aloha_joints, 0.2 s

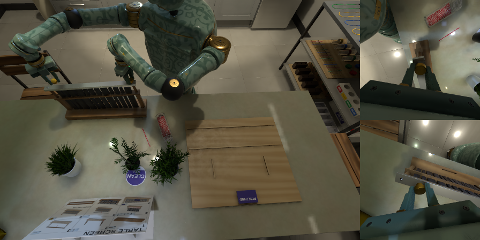R joints 102 51 -82 69 132 -124 -4, 574 -398 289, 1 1 -100, -92 40 -1, 26. L joints 99 -3 -78 98 138 -127 -112, 356 -85 289, 0 1 -100, 98 19 0, 27. Torso joints 301. Base. Camera 754 455 1013, -41 -24 -88, -54 84 2
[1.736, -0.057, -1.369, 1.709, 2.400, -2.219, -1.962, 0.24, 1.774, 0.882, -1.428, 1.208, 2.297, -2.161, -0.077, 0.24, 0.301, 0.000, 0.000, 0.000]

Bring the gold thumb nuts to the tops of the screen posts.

[1.820, -0.038, -1.443, 1.713, 2.386, -2.074, -1.627, 0.00, 1.722, 0.888, -1.339, 1.220, 2.277, -2.217, -0.469, 0.00, 0.301, 0.000, 0.000, 0.000]
